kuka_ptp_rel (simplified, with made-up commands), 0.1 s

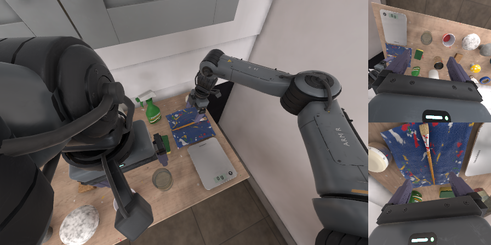R joints 94 36 -101 72 -73 18 37, 593 -232 986, 0 26 -97, -100 0 0, 94. L joints 163 15 -117 118 -48 59 -161, 320 33 1284, 0 0 -100, 0 100 0, 94. Torso joints 444. Camera 223 -27 1563, 49 -21 -85, -39 -92 0

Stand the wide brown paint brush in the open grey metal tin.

R: PTP_REL {A1 -0.72, A2 0.06, A3 -0.02, A4 0.15, A5 0.62, A6 -0.48, A7 0.03}
R: GRIP(54.0)
